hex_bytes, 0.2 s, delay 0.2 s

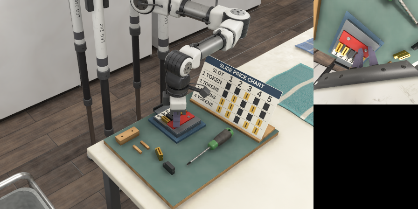R 63 853 967, 0 100 1, 1 1 -100, 16. Camera 915, 0 63 78, 100 0 0

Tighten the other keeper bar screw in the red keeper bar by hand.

8008008008037FB7DAFF4
